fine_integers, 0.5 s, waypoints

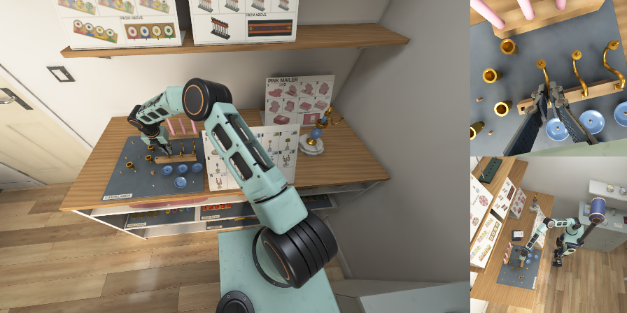R 562 419 69, 23 0 -97, -1 -100 0, 7. Base. Head -7 53. Camera -5 127 716, 60 -7 -80, -11 -99 0
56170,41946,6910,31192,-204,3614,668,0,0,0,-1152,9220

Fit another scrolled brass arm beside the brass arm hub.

57404,36386,14451,31194,-216,3607,0,-2,-2,0,-1145,9220
